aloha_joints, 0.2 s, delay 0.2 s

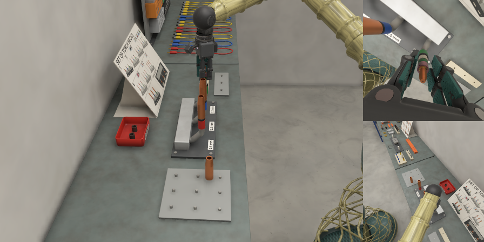R joints 142 60 40 104 -68 -82 22, 691 -434 185, 1 0 -100, 18 -98 0, 29. Torso joints 533. Base. Camera 825 869 879, -2 -82 -58, -100 6 -5
[2.484, 1.040, 0.692, 1.821, -1.183, -1.428, 0.380, 0.26, 0.533, 0.000, 0.000, 0.000]

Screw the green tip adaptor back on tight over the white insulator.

[2.423, 1.072, 0.781, 1.821, -1.217, -1.471, -0.467, 0.26, 0.533, 0.000, 0.000, 0.000]
